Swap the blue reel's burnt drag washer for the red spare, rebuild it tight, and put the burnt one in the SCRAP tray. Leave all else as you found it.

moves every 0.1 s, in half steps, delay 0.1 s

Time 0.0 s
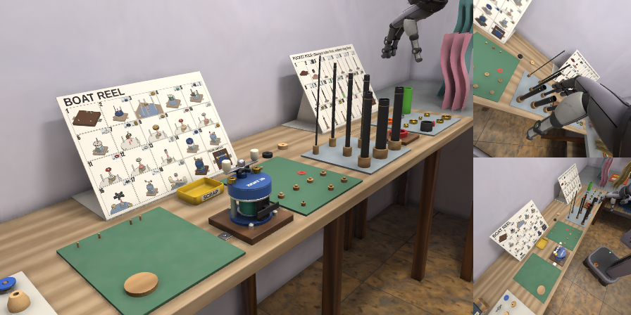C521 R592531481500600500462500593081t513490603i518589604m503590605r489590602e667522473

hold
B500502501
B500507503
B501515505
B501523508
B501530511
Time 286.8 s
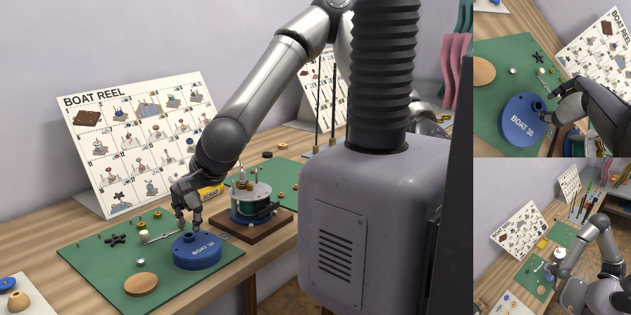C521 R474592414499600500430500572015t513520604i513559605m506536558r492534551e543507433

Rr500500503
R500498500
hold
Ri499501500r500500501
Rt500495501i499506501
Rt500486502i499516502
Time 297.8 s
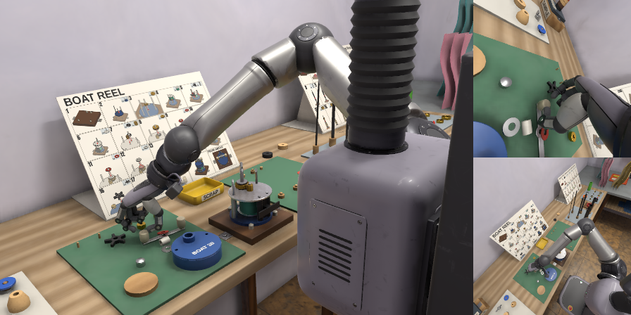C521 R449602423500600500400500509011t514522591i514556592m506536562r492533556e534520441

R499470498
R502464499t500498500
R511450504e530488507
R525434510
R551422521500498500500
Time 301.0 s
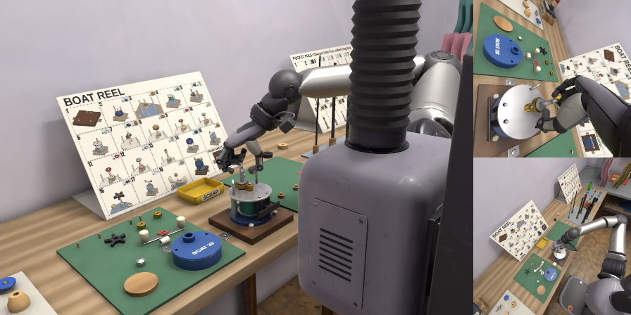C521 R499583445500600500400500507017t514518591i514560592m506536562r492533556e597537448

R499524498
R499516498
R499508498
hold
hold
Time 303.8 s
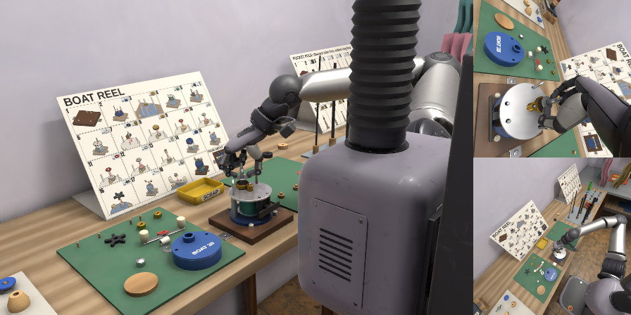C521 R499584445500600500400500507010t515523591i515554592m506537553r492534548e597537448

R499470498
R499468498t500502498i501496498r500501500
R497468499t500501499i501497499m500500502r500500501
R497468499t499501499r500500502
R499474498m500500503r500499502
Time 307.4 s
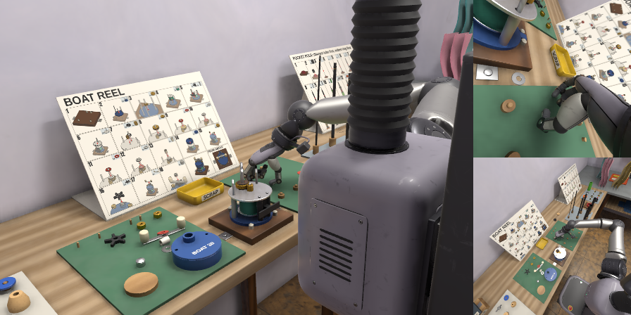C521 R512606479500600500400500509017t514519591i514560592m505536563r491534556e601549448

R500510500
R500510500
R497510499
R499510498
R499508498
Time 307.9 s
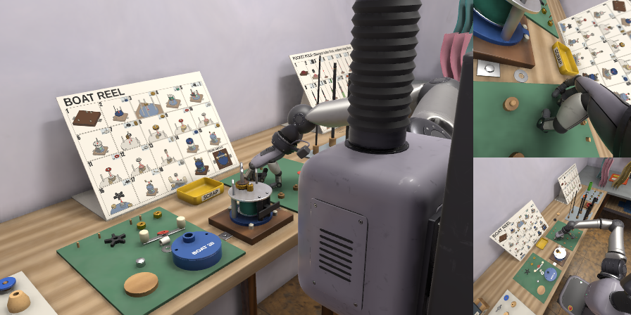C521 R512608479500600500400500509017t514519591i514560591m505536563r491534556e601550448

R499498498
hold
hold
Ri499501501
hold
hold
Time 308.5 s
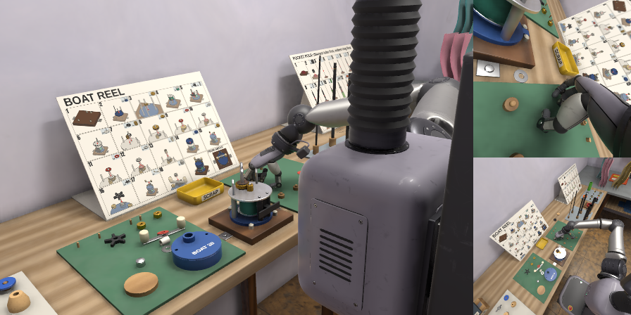C521 R512608479500600500400500509017t514519591i514560592m505536563r491534556e601549448

R499490498i500501501
R499478498
R499470498i500501500
R499464498i500500499
R498452496
R496434493
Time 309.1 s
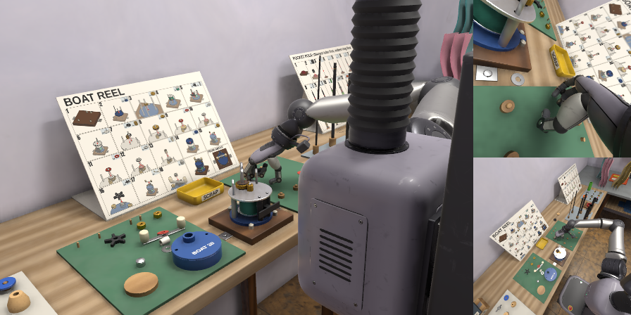C521 R512604479500600500400500509018t514519591i514561592m505536563r491534556e602549448

R493416481
R487404466
R478402448500498500500
R473408433
R468422418
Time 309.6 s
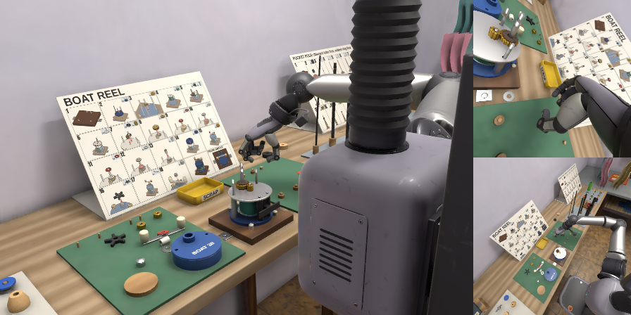C521 R510587474500600500400500509017t514518591i514561591m505536563r491534556e602546447

R466438410
R464456406
R466472410500498500500
R469486421
R474498435
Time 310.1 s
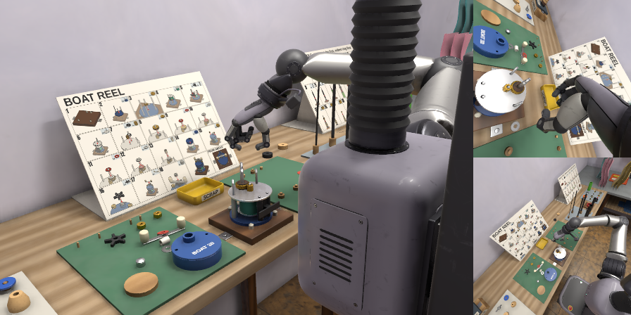C521 R503574456500600500400500508017t514518591i514561591m505536563r491534556e600538447

R479508450
R486516464
R492514479
hold
hold
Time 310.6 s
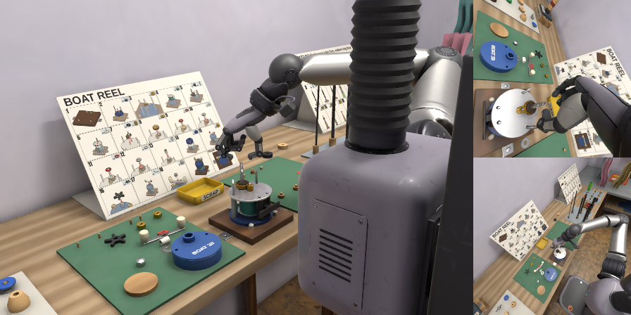C521 R499576445500600500400500508017t514518591i514561591m505536563r491534556e597534447

hold
R501502497
R500506496
R500514496e502512504
R501520497
R499524498
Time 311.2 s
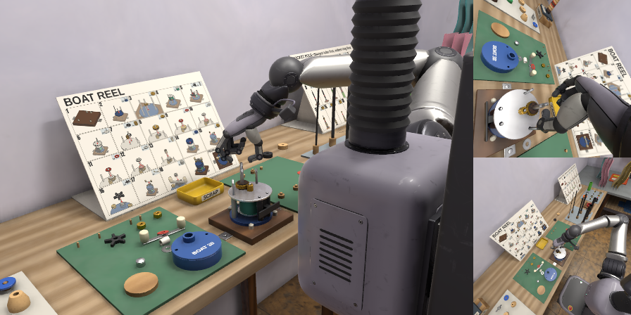C521 R499577445500600500400500508017t514518591i514561591m505536563r491534556e597535447

R499524498
R499524498
R499524498
R499526498
R499526498
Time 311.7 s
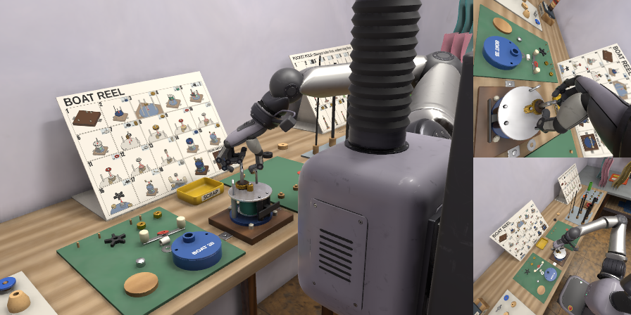C521 R500582445500600500400500507017t514518591i514561591m505536563r491534556e597537448

R499524498
R499524498
R499516498
Rm501500500
hold
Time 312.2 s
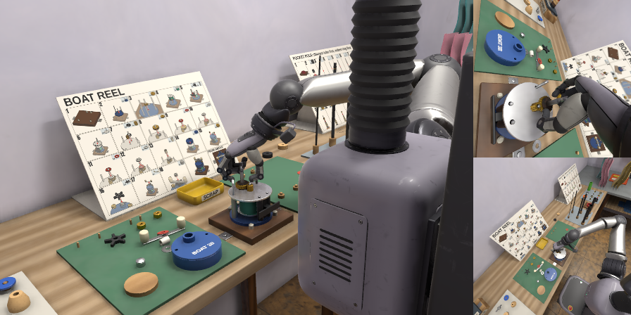C521 R500588445500600500400500507017t514518591i514561591m505536563r491534556e597538448

hold
Rt501505500i501495500
hold
hold
Ri500495500
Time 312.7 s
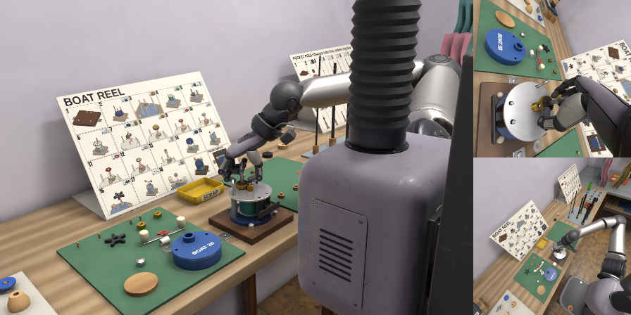C521 R500588445500600500400500507012t514522591i515556591m506536563r491534556e597538448

Ri500495500
Rt500501499
R499500498t499500499i500499499r500500499
Rt500503498i501497498m500500498r500500498
Rt500504498m500500497
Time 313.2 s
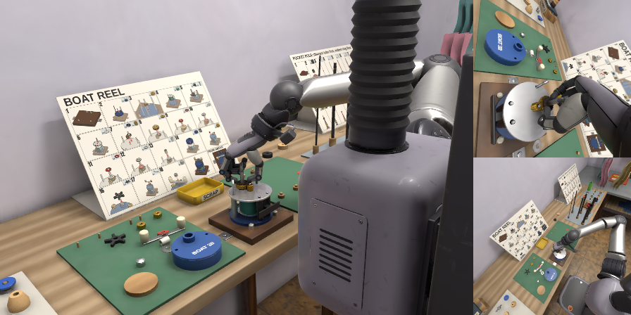C521 R499588445500600500400500507010t514522591i515554592m506536563r491534555e597538448

R499498498t501505498i501495498r500500497
R499488498m500500497
R499478498t500503499i500495499m500500497r500500498
R499470498r500500498
R499468498m500500497r500500498
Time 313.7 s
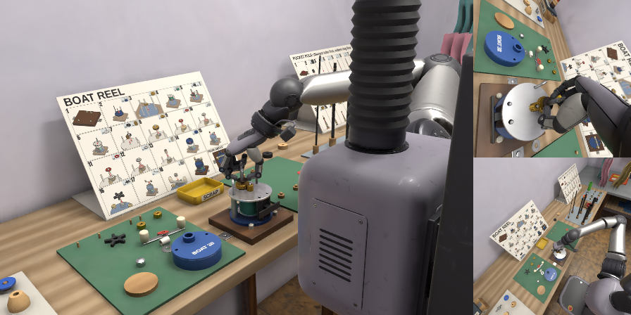C521 R500586445500600500400500508010t515523591i514554592m506537558r491534552e597538448

R499468498
R499468498t500502499i501497498r500501499
R499468498
R499468498m500500501
R499468498
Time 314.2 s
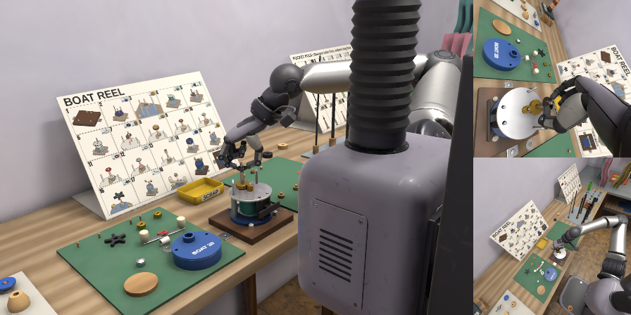C521 R500579445500600500400500507010t515523591i515554592m506537556r491535550e597536447

R499470498
R497480499
hold
R499496498
R499498498
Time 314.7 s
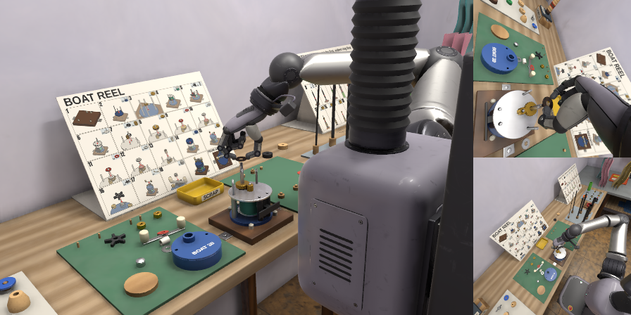C521 R500574445500600500400500507010t515523591i515554592m506537557r491535550e597534447

hold
R496498502499506498500
R481492521501532497500
R463488543501562497500e460450500
R448496562502584499500e436436501
R439510571501592502500
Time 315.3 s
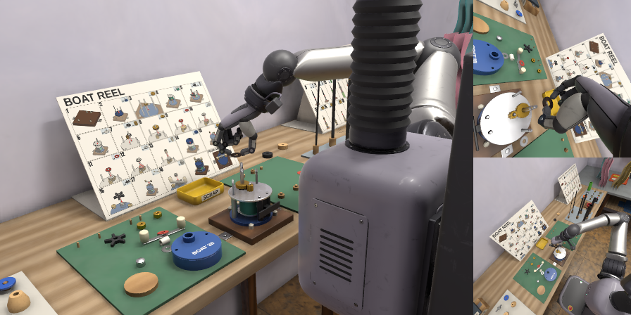C521 R496573449501600500405501530010t515523591i515554592m506537557r491535550e594530447

R435524575503596501500
R435536575503596501500t500503499i500495498
R439546574503596501500m500501499e367458498
R443556569503596501500t500504499m500501498r500501499e362480498
R449566564503596501500t500505498i501494498m500500498r500501498e360500497
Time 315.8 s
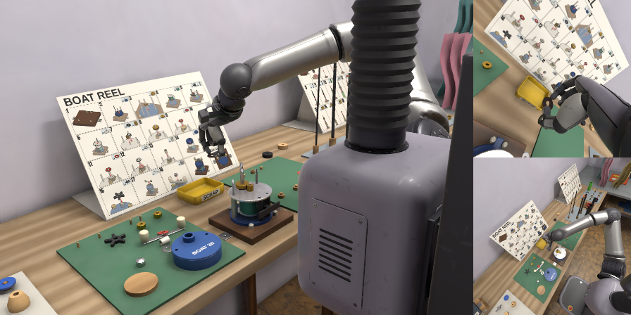C521 R482580465501600499447501585010t515523591i515554592m506537556r491535550e571516446

R454574555503596501500m500500498e359518495
R464576540503596501500m500500498r500501498e367532493
R475572526503590501500e384542491
R487562513502564499500
R494550505
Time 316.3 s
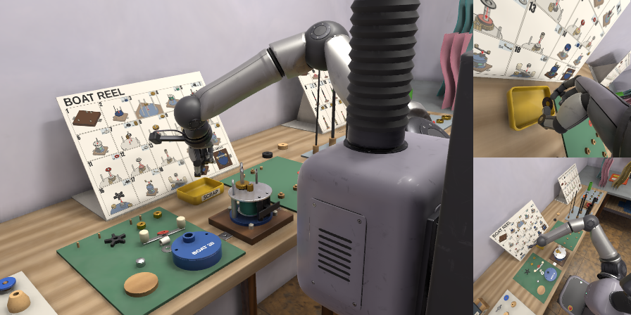C521 R474596475500600499515501599010t515523591i515553592m506537553r491536547e542520445

R498530501
R500514500t500504498i501495497
Rt500502498i501497498m500500501r500499501
Rm500500502r500499502
Rt500502499
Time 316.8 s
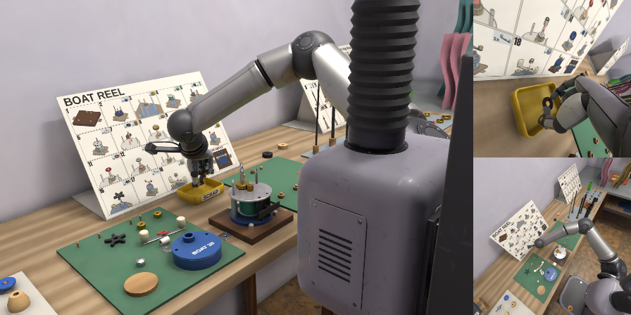C521 R474601476501600500523500597010t515523591i515554592m506537554r491536548e536524445

Rm500500502r500499502
hold
R501496497
hold
hold
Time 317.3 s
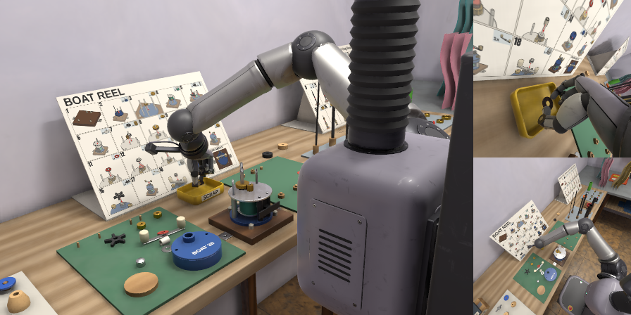C521 R474601476501600500523500597010t515523591i515554592m506537556r491535550e536524445

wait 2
R498498501
R496498502
R496504502
R497508499
R499512498503500501500
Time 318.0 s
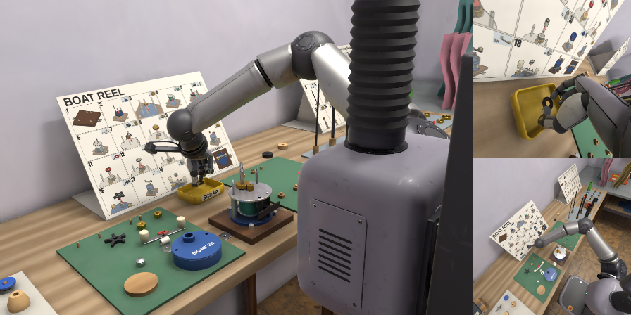C521 R473601477501600500523500597010t515523591i515554592m506537556r491535550e536524445

R499512498
R501512497
R501512497
R501514497
R499514498
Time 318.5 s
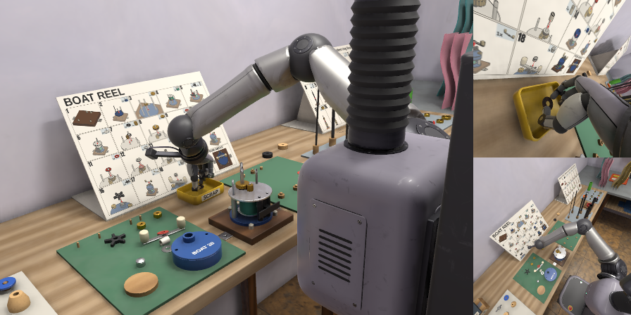C521 R473604477500600501523499597010t515523591i515554592m506537556r491535550e535525445

R500514500
R500512500
R501512497
R501510497
R501508497
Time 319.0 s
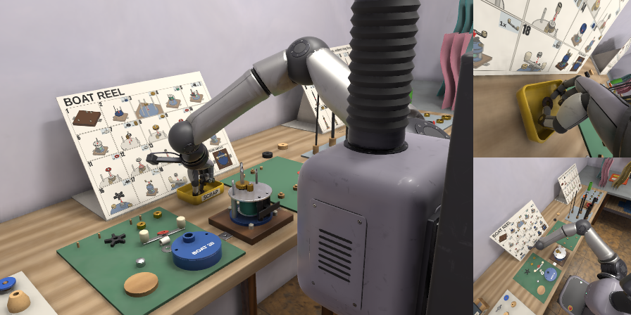C521 R473608477500600501523499597010t515523591i515554591m506537556r491535550e534526445

hold
R499500498
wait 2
Rt500501499i500498499
Rt499500500i500499500
Rt500498500i500502500
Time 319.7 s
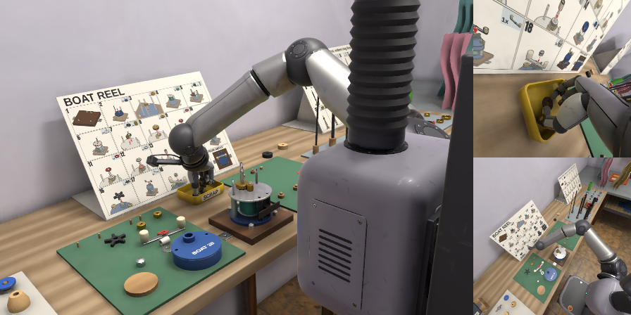C521 R473608477500600501523499597010t515523591i515554591m506537556r491535550e533527445

Rt500497500i500503500
Rt500498500m500500501
Rt500500499m500499503r500499503
R501492497t500501500m500499504r500499504
R501482497m500500504r500499504
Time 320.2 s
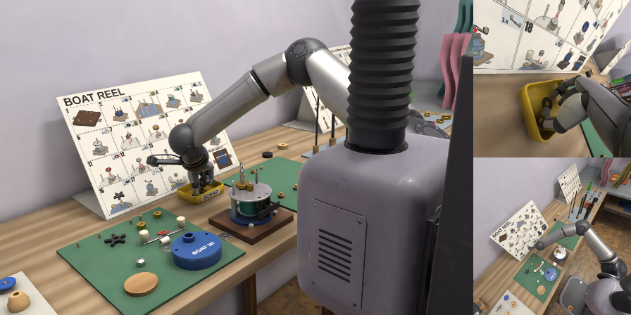C521 R473608477500600501523499597013t514521591i515557592m506537558r491534551e533527445

R499474498m500500503r500500503e510494502
R499470498
R499468498m500500502
R502468499i499501500
R501472497
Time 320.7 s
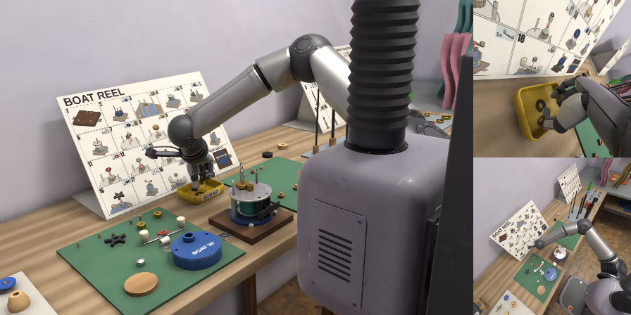C521 R473603477500600501523499597013t514521591i515557592m506536562r491534555e535525445

hold
R499492498
hold
hold
hold
R524488508500482500500t500497500i500503500
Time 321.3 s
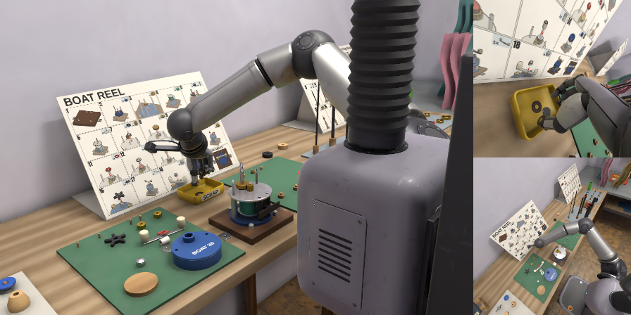C521 R473600477500600501523499597013t514521591i514558592m506537563r491534555e536524444

R552478519500464500500
R585476531500450500500e627476525
R606482536498444501500e652490526
R616490540500444500500e667506521
R618494539500444500500e671522510
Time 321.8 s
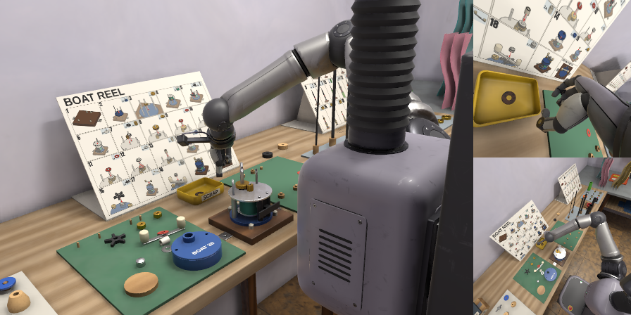C521 R488597483500600500493500600017t514519591i514561592m506537563r491534555e554520448

R620498538500444500500e670542499
R621502540499444498500e668562487
R619504541499444498500e661586477
R617506542500444500500e653628470
R609510539500444500500e633680466
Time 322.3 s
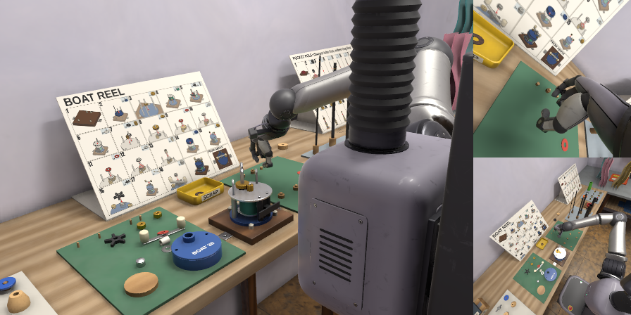C521 R515597493500600500453500588018t514519591i514561592m506537563r491534555e591530448

R600516535500444500500
R590520531501444497500e555664463
R575520525501446497500e528600470
R559520519501462497500e518546478
R543520514e512518485
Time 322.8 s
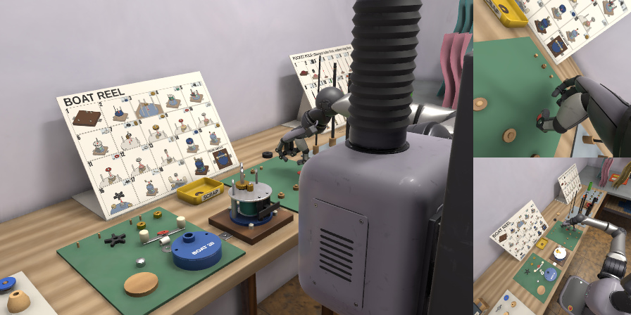C521 R535600500500600500422500562018t514519591i514561592m506537563r491534555e611565441

R526514507
hold
hold
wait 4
R497500499
hold
